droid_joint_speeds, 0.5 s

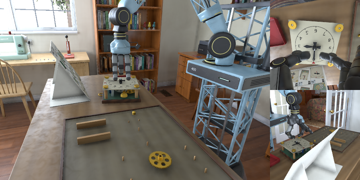R joints 50 28 41 117 -25 45 -65, 581 -162 131, 0 0 -100, 33 94 0, 25, tips 0 -25 158, 30 124 157, 0 23 160, -30 124 157. Torso joints 475. Base. Camera 912 663 396, -42 -83 -38, -89 45 2

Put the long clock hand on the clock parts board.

[-0.03, 0.08, -0.04, 0.03, -0.10, -0.09, 0.10, 0.84, 0.000, 0.000, 0.000, 0.000, 0.000, 0.000, 0.000, 0.000, 0.000, 0.000, 0.000, 0.000, 0.001, 0.000, 0.000, 0.000]
